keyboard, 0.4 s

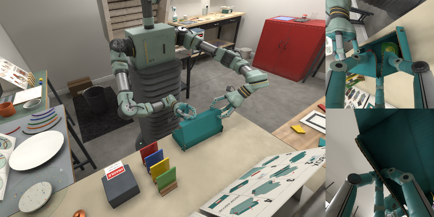R 117 542 583, 47 -18 -87, 80 49 33, 0, tips 0 -6 145, 9 5 145, -6 2 145. L 252 558 632, -67 74 -1, 61 55 57, 44, tips 0 29 146, 30 -17 146, -23 -13 145. Base. Camera 1549, -4 63 78, 100 7 0

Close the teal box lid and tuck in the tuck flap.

R> f1 i2 z30 thumb 0 -44 19 index 43 25 27 middle -47 26 29 L> thumb 0 3 0 index 3 -1 1 middle -3 -2 1
